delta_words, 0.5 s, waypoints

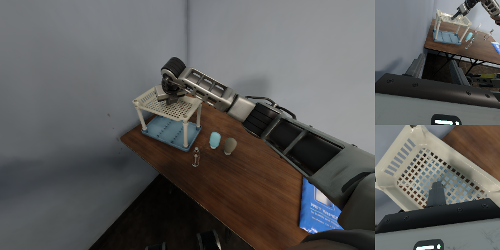R -87 318 487, -22 84 49, 91 0 40, 0. L -493 243 112, 56 38 74, 80 0 -60, 60. Base. Head -11 43. Camera 506, 0 69 73, 100 0 0

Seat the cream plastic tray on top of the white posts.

R down 1 tipnear 1 open 1 L down 1 away 1 tipaway 0 B500500500 E501500
